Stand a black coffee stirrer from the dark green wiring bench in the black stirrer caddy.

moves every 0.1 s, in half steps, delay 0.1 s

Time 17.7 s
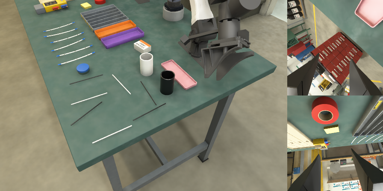C547 R430600542435562456556500417075 L550603367499562421572555543075

hold
L488498500
L467494497500502500500
L440488496502506498500
L418484495503512493500
L402478494504522489500
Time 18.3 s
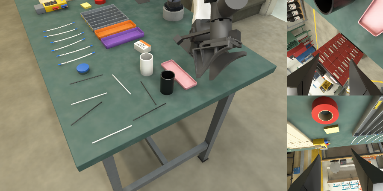C547 R430600542435562456556500417075 L540602367497563422575553540075

L390478494506534485500
L381480494507542481500
L376486496509548478488
L378490498508550476500
L378494498508552476480
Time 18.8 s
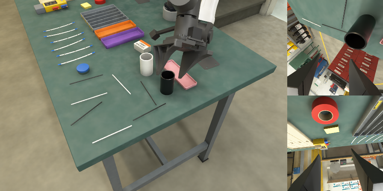C547 R430600542435562456556500417075 L511599365482568429591538514063

L378500498508552474500
L380508500510552472491
L387514501510554472500
L391522500508556472490
L400528498507556470500
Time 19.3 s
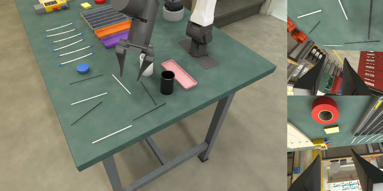C547 R430600542435562456556500417075 L482600364469577444595519474034

L409534499507558470494
L419540499508554472500
L431548499506548475500
L447552499505536481500
L461556498504522487500
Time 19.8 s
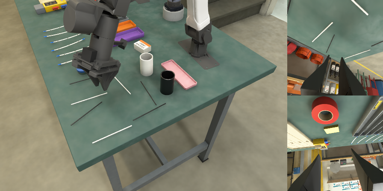C547 R430600542435562456556500417075 L463610362466585460578502438028

L473550498503512491500
L481538497
L485522496
L489510498
hold
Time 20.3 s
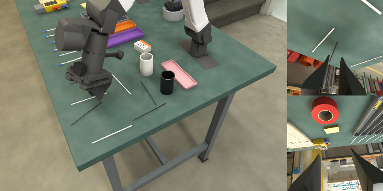C547 R430600542435562456556500417075 L460617361467587462576500435028

hold
L492506499
L487514496498504500500
L480522491496506501497
L478530489492508501500
L480534491492510499500
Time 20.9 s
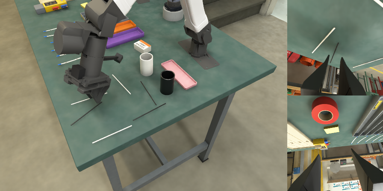C547 R430600542435562456556500417075 L457620360466586461574499433025

L487536494
L493538497497504496497
L498532502
L501524504
L503518504
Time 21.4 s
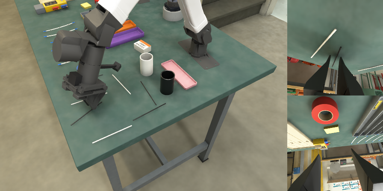C547 R430600542435562456556500417075 L455625359465584459572497431022

L503516504
hold
L503512504500502498478
hold
hold
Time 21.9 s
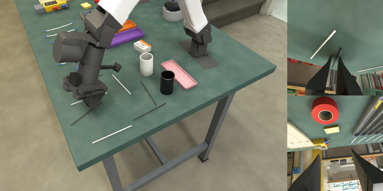C547 R430600542435562456556500417075 L455625358464584459572496431002

L503514506
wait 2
L503496508504500497500
L508476509506498499500
L514452510511488504500
L516428510518478513500
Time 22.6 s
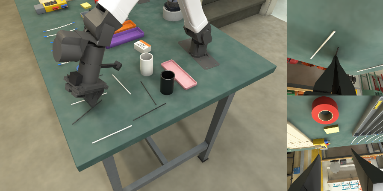C547 R430600542435562456556500417075 L457623360467586462574498433002

L519416505524464522500
L523418504527456528500
L526430508531454527500
L528440511533454525500
L533446513535454525500
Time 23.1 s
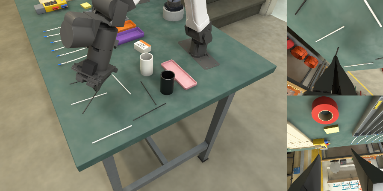C547 R430600542435562456556500417075 L464608362463588472590527465002

L537446516535454525500
L541452517535454525500
L546458521537454524500
L546464523537456524500
L547464525537454524500
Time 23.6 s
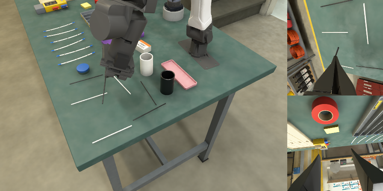C547 R430600542435562456556500417075 L473598366453586482586549512002

L547464525537454524500
L548464522537456524500
L551468524535456525500
L551472524535456525500
L549474524537454524500
